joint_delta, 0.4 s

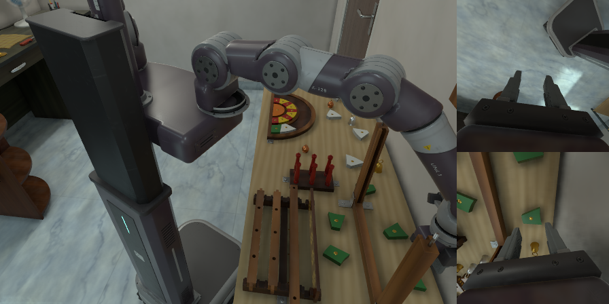R joints 86 82 -2 57 0 43 57, 96 -720 86, 0 0 -100, 60 -80 0, 49. L joints 65 26 38 126 0 -10 65, 150 382 152, 0 0 -100, -76 -65 0, 47. Torso joints 802. Base. Camera -438 -603 745, 59 48 -65, 60 -80 -4

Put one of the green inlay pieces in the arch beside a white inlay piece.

R501579497430500496504513 B500500500
